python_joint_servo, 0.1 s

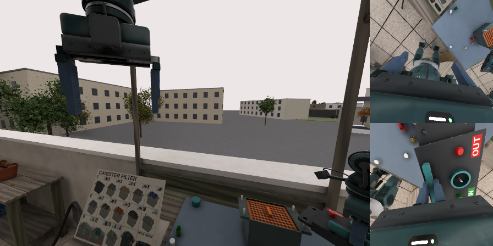R joints 65 114 -59 111 -78 94 -11, 252 -537 264, -1 1 -100, 20 -98 -1, 14. L joints 165 -3 -134 56 -10 111 -138, 352 20 607, 0 0 -100, 0 -100 0, 110. Torso joints 480. Base. Camera 119 -27 608, 95 -29 -14, -29 -96 0
right.servo_j([1.135, 1.990, -1.036, 1.940, -1.353, 1.638, -0.194])
right.gripper.move(0.014)
left.servo_j([2.875, -0.050, -2.345, 0.976, -0.168, 1.935, -2.416])
left.gripper.move(0.110)
torso.move(0.480)
base.move(0.000, 0.000, 0.000)

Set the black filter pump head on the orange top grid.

right.servo_j([1.088, 1.858, -0.953, 1.868, -1.400, 1.678, 0.247])
right.gripper.move(0.000)
left.servo_j([2.876, -0.047, -2.345, 0.984, -0.168, 1.931, -2.416])
